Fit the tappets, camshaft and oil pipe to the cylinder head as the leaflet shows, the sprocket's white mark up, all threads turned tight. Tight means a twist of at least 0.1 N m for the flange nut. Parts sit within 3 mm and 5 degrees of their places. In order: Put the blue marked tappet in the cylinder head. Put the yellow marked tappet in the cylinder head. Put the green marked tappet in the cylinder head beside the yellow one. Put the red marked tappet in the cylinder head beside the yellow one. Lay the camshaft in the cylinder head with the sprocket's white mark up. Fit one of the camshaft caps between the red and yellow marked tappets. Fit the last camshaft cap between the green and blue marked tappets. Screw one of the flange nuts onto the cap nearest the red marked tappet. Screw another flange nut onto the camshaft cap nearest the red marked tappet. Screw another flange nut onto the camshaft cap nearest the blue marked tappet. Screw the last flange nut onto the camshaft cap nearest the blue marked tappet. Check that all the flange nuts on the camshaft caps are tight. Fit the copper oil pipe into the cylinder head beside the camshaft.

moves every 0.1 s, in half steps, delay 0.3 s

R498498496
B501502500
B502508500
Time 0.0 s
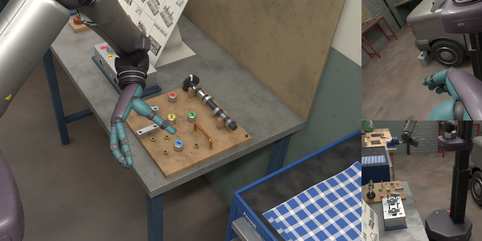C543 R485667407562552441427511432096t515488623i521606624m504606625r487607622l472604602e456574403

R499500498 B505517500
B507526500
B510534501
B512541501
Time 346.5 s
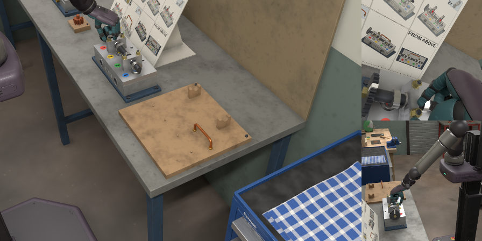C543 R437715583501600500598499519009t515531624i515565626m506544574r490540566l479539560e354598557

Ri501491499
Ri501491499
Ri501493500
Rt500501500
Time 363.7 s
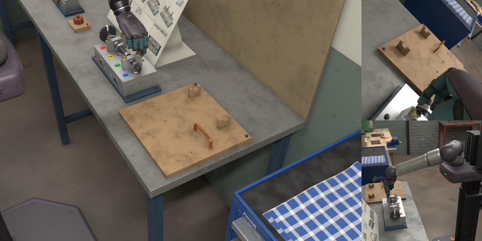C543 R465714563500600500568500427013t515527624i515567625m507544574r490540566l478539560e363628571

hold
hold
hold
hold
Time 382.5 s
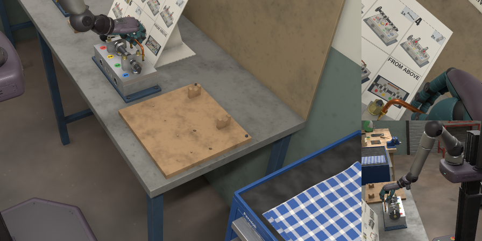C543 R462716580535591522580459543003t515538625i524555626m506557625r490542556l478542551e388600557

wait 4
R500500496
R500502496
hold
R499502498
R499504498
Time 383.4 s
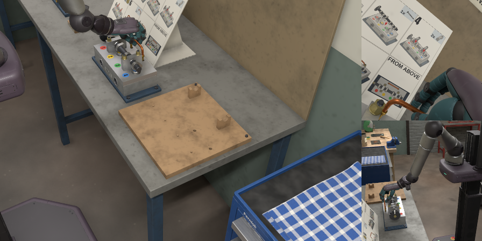C543 R461716580535591522581459542003t515538625i524555626m506557625r490542556l478542551e388601557

hold
R498504496
hold
hold
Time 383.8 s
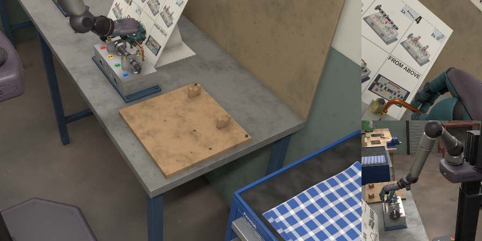C543 R462717580535591522581459542003t515538625i524555626m506557625r490542556l478542551e388601557

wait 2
R501502497
R501504497
R501508497
R499508498
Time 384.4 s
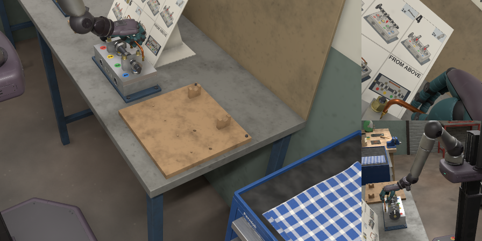C543 R461718580535591522581459542003t515538625i524555626m506557625r490542556l478542551e388602558

R499508498
R499508498
R498508496
hold
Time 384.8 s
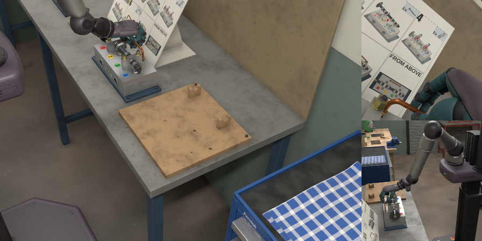C543 R462719580535591522581459542003t515538625i524555626m506557625r490542556l478542551e389603558

hold
hold
hold
R501500497t502508498i499496499m500497499
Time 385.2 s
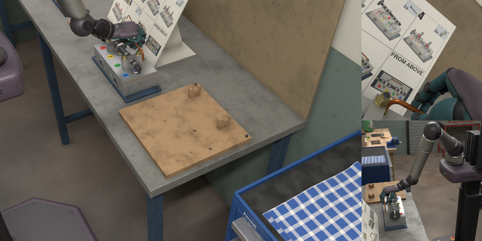C543 R461720580535591522581459542003t515538625i524555626m506557625r490542556l478542551e389604559

Rt501500500i500499500m500499500
Rt500498500i500502500m500502500
Rt500496500i500504500m500504500
Rt500492499i500510499m500509499r500499502l500499501
R499498498t500494499i500507499m500506500l501498505
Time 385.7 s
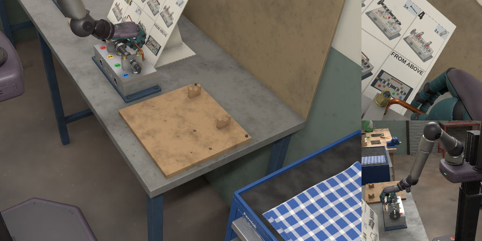C543 R462720580535591522581459542005t515536625i524556627m506557626r490542556l478542551e389604559

Rt500497499i500503499m500501500r500499506l500499504
Rr500499504l501498504
Rt500501500l500499504
Ri500499500r500500502l501499504
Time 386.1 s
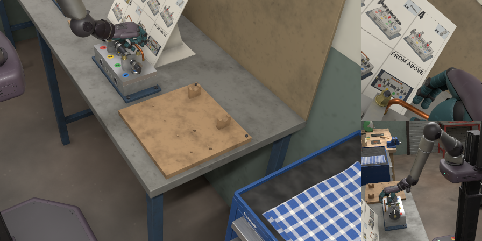C543 R462721580535591522581459542019t515530625i524564626m506565625r490541558l478540552e389605559

Rr500500502l500500503
Rr500500502
Rr500500502
Rr500500502
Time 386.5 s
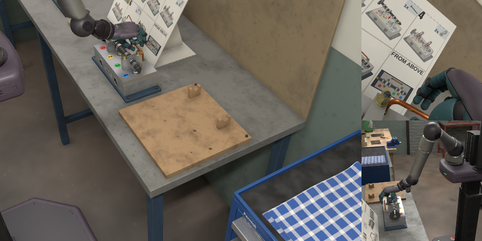C543 R462721580535591522581459542017t515530624i524563625m506563625r490540563l479539558e389604559

hold
R495488494e488494499
R488470490
R477444480t500488500i500512500m500512500
R463416467499502498500t500479500i500521500m500522500
R454396458
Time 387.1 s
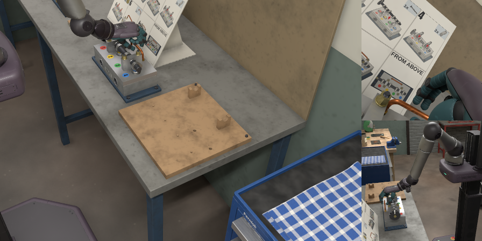C543 R461720580535591522581459542017t515531624i524563625m506563625r490540566l478539559e389604559

R449386452496502497500m500510500
R454394452496502497500
R460414460496502497500
R471442470
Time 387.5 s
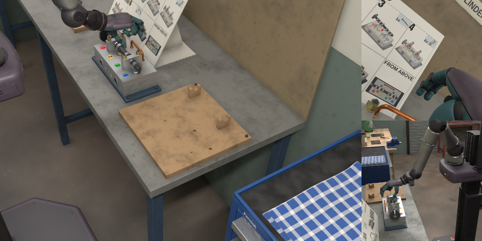C543 R456708575536591522581458542056t515512625i524582625m506583625r490540566l478539560e383594554

R484466481
R493484490
hold
hold
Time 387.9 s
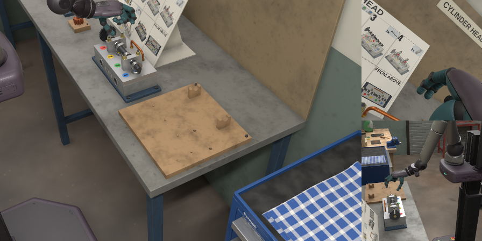C543 R451696570537591520580458542059t515509624i524584625m506584625r490540566l478539560e375581542

hold
hold
hold
hold
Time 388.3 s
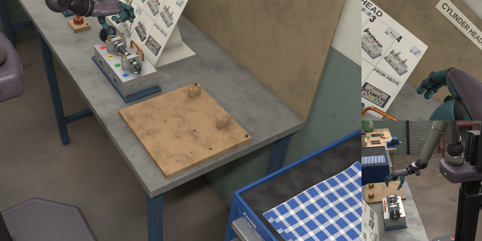C543 R450694569537591520580458542059t515509624i524584625m506584625r490540566l478539560e374579540

hold
hold
hold
hold
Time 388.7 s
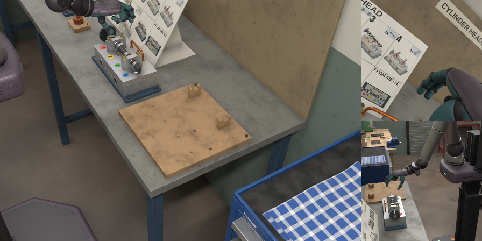C543 R450694569537591520580458542059t515509624i524584625m506584625r490540566l478539560e374579540

hold
hold
hold
hold
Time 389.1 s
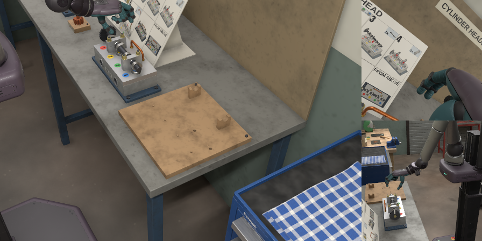C543 R450694569537591520580458542059t515509624i524584625m506584625r490540566l478539560e374579540

done
